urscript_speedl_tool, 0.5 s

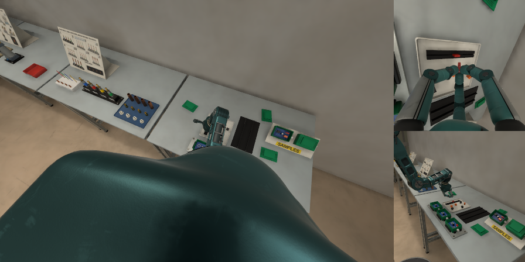R 93 767 418, 11 86 49, 68 -43 60, 3, tips 0 -11 152, 9 5 153, -8 4 152. Base. Camera 859, 0 90 43, 100 0 0

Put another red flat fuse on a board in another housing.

speedl(in_tool([-0.022, -0.040, -0.041, -0.14, 0.05, -1.18]), a=5)
rq_move(255)
set_thumb([0.000, 0.000, 0.000])
set_index([0.000, 0.000, 0.000])
set_middle([0.000, 0.000, 0.000])
set_base([0.000, 0.000, 0.000])
